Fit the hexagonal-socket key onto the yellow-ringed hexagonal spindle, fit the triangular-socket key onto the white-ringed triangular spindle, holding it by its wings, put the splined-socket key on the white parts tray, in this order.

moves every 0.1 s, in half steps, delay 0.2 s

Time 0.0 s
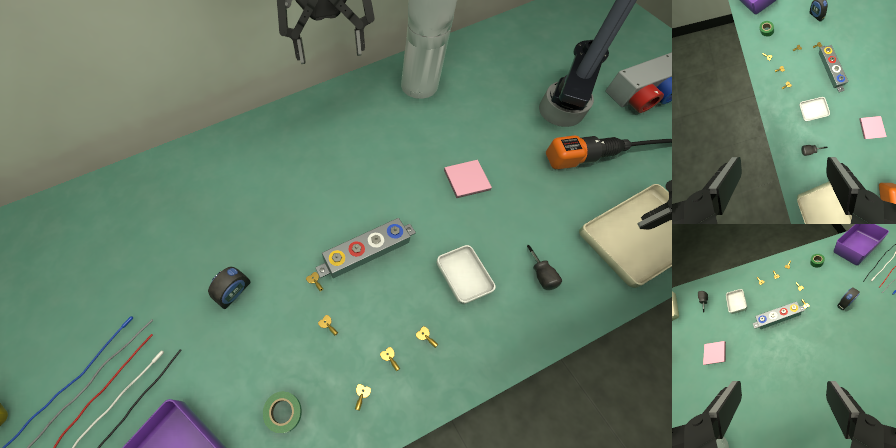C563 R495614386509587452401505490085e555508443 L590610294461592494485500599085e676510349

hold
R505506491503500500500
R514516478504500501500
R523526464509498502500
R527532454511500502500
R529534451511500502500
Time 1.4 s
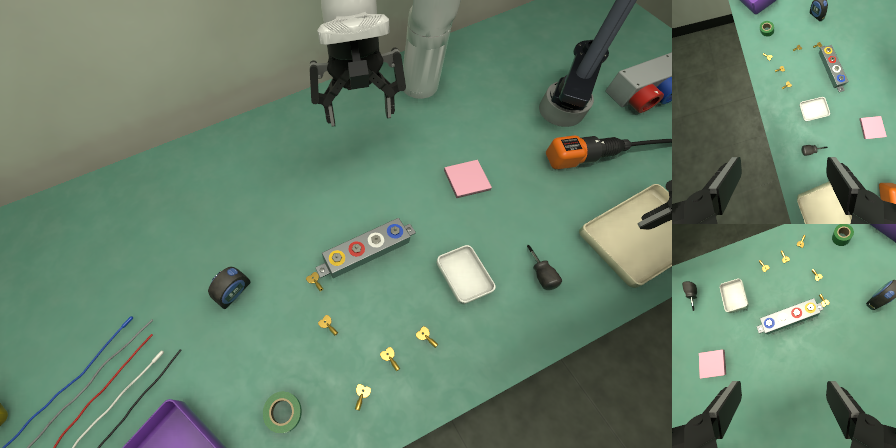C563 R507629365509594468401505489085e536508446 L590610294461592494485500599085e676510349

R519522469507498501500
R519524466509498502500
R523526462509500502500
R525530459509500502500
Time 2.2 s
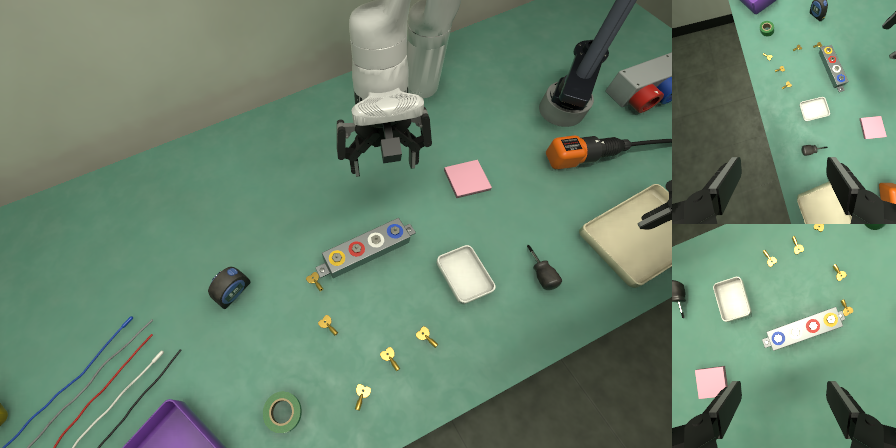C563 R517641348507598482401505488085e515513427 L590610294461592494485500599085e676510349

R543550429519498503500
R547554424519498503500
R550558421519498503500
R549556423519498503500
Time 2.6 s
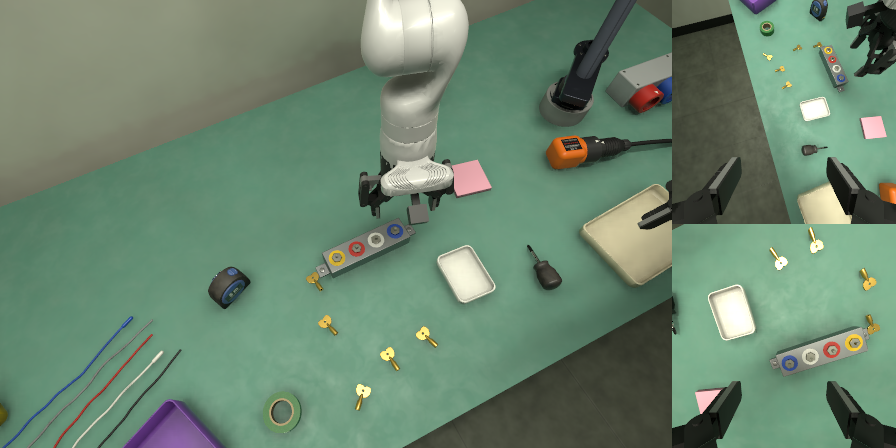C563 R526651333506600495401505488085e510522402 L590610294461592494485500599085e676510349

R546554426519498503500e522584386
R541548432516498503500
R538546438514498502500
R536542441513500503500
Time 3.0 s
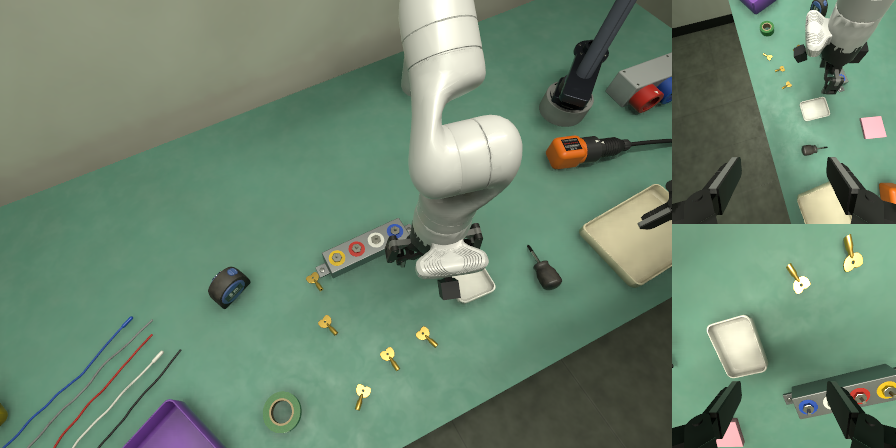C563 R536663316505599510401506488085e513539375 L590610294461592494485500599085e676510349

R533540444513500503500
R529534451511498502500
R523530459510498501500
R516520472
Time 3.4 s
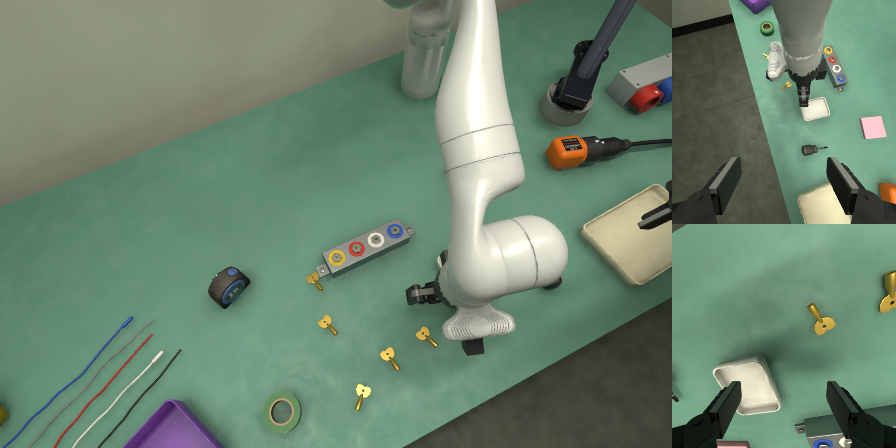C563 R543672303503598520401506487085e521558357 L590610294461592494485500599085e676510349

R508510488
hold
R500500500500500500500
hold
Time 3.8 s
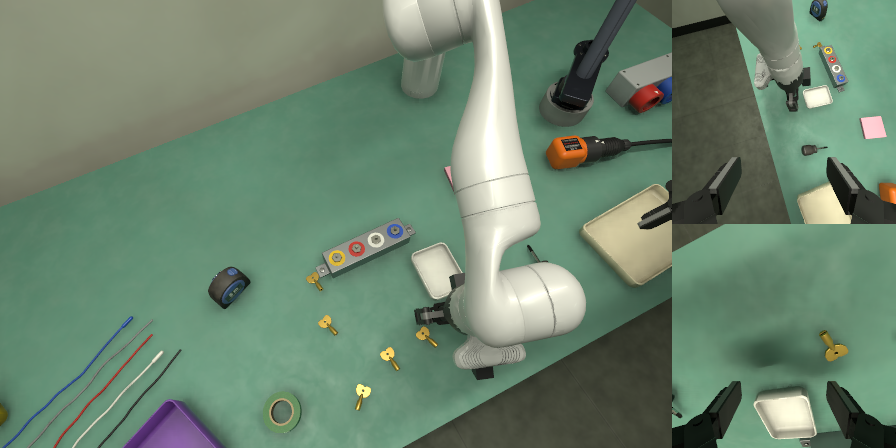C563 R546676298503597524401506487085e527568350 L590610294461592494485500599085e676510349

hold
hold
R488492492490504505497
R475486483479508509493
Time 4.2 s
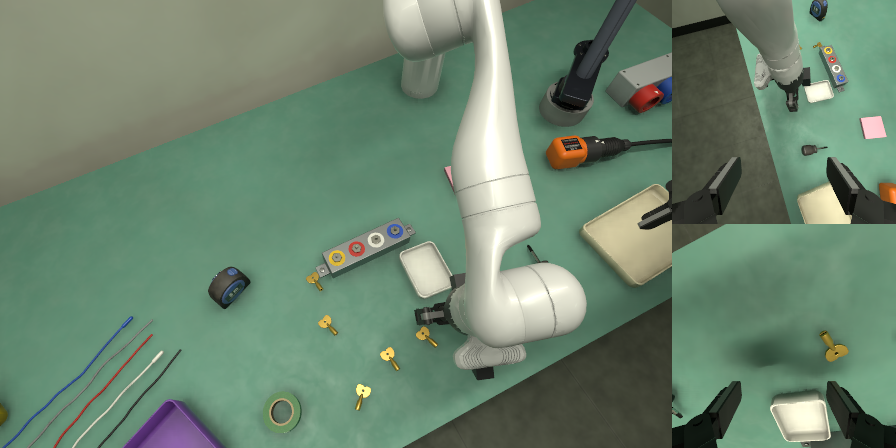C563 R546676299503597524401506487085e527569350 L590610294461592494485500599085e676510349

R467480474472512510500
R467484477470512511489
R467486474467512511500
R463486473467514511496
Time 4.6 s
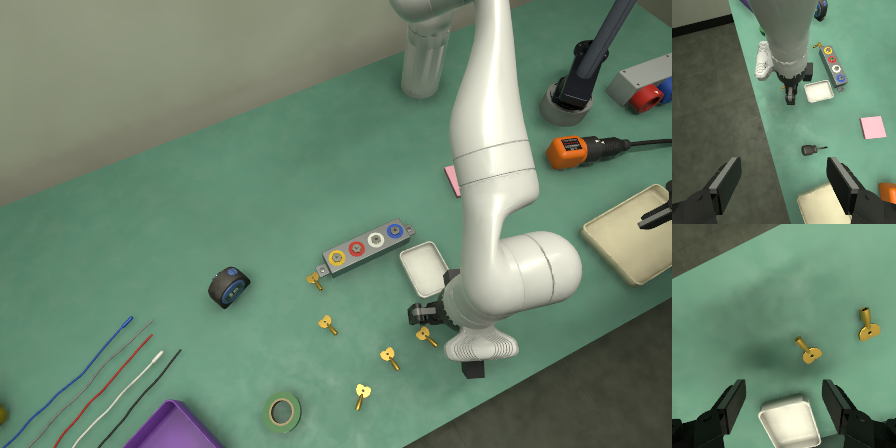C563 R541673295497600509400498493075e526560355 L590610294461592494485500599085e676510349

R466490475468512509500
R469492475468510509496
R470492477469510508500
R472494478469510508496
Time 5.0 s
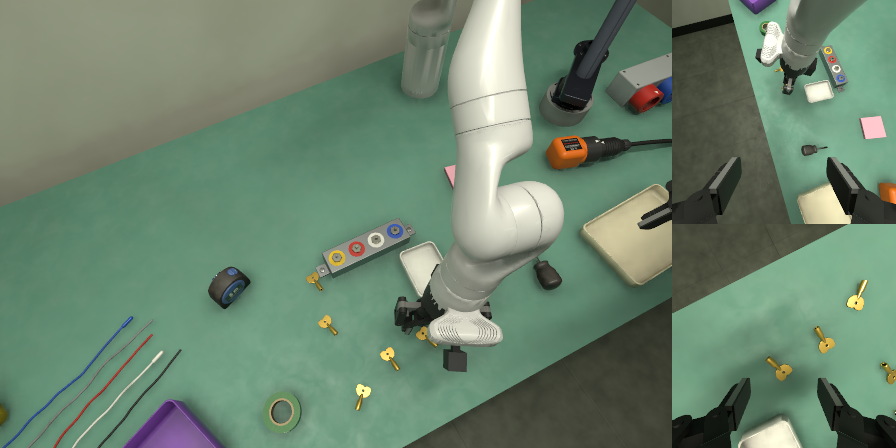C563 R533671289489598485401490505067e527548363 L590610294460592494485500599085e676510349

R472494478469510505500
R475496480472510505497
R470494479472510505500
R477496480472508505500
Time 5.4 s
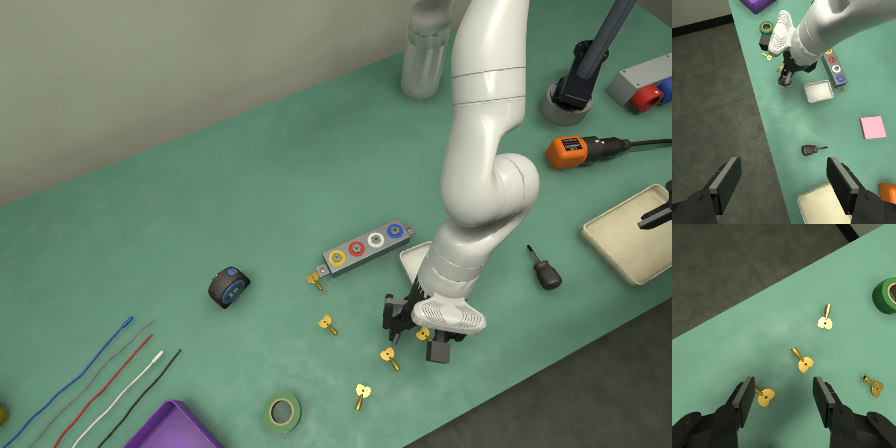C563 R526670284482592465402487515059e532542367 L590610294461592494485500599085e676510349

R478496483475506505500
R483498486479506503496
R481498486480506504500
R482498484480506504497
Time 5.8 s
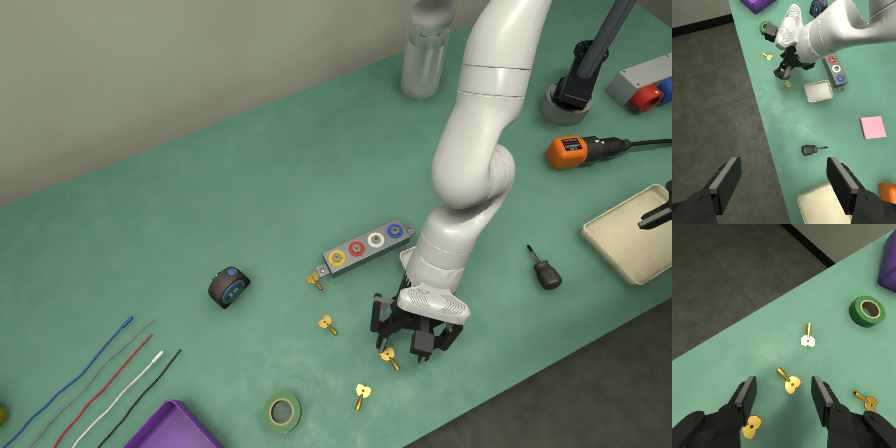C563 R521669280478583450404488523055e545540368 L590610294461592494485500599085e676511349

R480498483479506503500
R479500484477506502497e601556482
R476504482475506502500
R476504479473506503496
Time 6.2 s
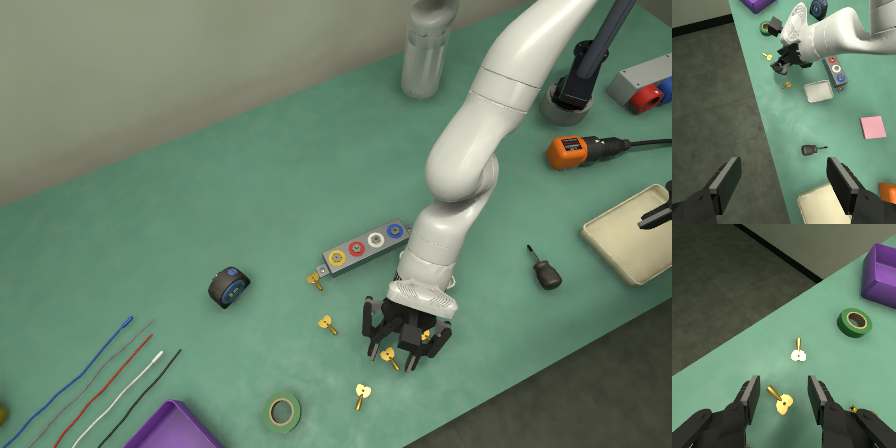C563 R517669277474575439405491530049e563545366 L590610294461592494485500599085e676511349

R473506479472506505500
R473506479470506503500
R475518480473506500500
R478528486477504502500
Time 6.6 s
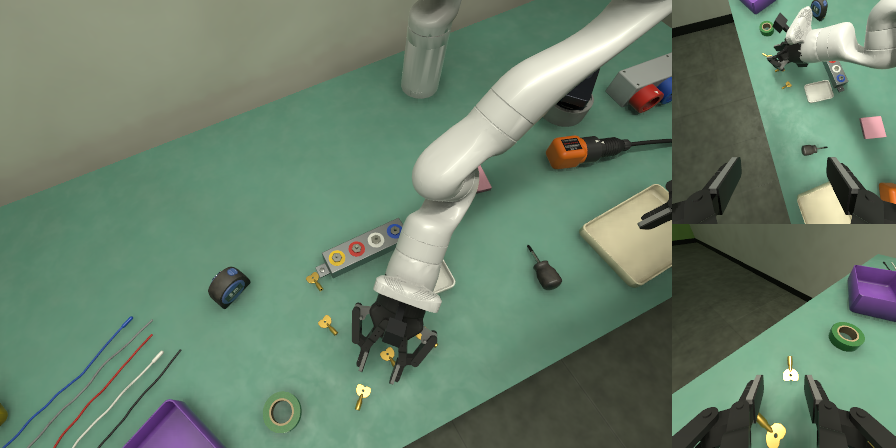C563 R511669273470561427406496535044e581561360 L590610294461592494485500599085e676511349

R488524492487502502500
R497510497496500502497
hold
hold
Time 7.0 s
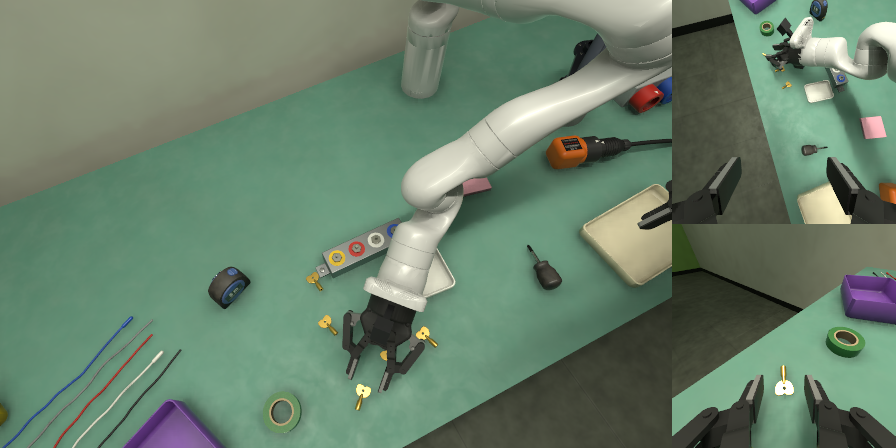C563 R508673270468551420407500538044e587578355 L590610294461592494485500599085e676510349

hold
hold
R497512495500500500495e502522494
R494524489497498500491e498534487
R494528489497496500500e490534484
